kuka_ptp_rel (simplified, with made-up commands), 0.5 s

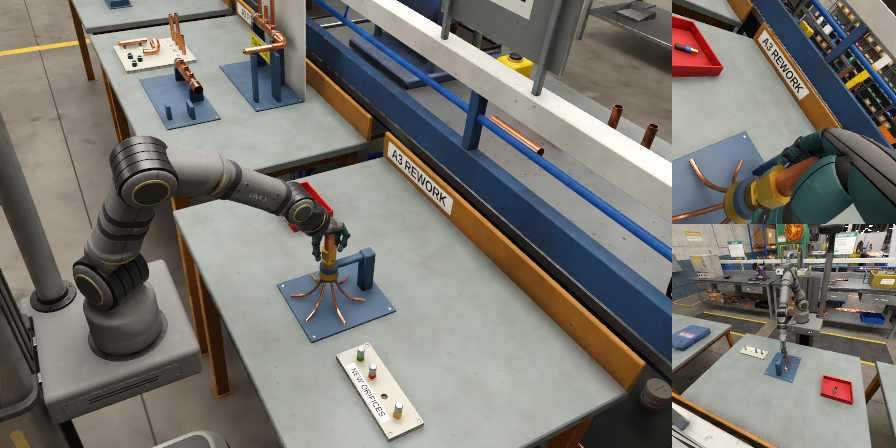R joints 56 20 56 118 -13 16 -11, 500 7 159, -2 -1 -100, 96 27 -2, 44, tips 13 11 104, 20 67 106, 5 68 106. Torso joints 556. Base. Camera 54 -862 1024, 37 69 -63, 89 -45 3

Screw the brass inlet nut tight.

PTP_REL {A1 -4.57, A2 32.83, A3 10.53, A4 -28.05, A5 -8.79, A6 43.79, A7 -51.90}
GRIP(44.7)
